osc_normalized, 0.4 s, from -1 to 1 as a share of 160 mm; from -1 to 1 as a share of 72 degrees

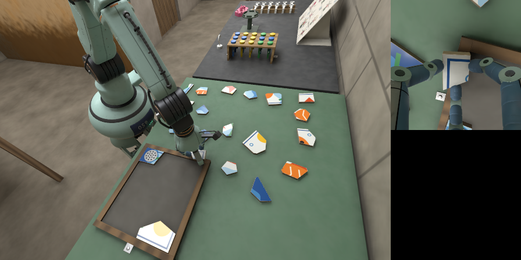R 430 -60 48, 4 11 -99, -4 -99 -11, 39, tips 0 -27 146, 24 14 146, -23 13 146. Base. Camera 696 -305 596, -46 46 -76, 80 58 -14

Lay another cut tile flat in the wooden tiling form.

[0.034, -0.194, -0.031, 0.010, 0.009, -0.140, 0.67, 0.000, 0.000, 0.000, 0.002, -0.009, 0.000, 0.000, 0.000, 0.000, 0.000, 0.000, 0.000]
